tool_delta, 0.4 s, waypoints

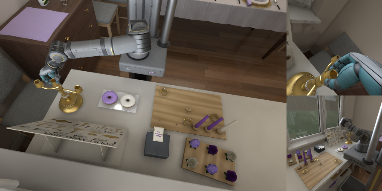R -407 593 424, 1 100 -1, -100 1 6, 23, tips 14 22 104, 19 56 105, 3 59 106. Base. Camera 1597, 4 86 52, 100 -5 0

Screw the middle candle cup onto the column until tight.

R499501501500499599485t500514496i499490497m500490497 B500500500
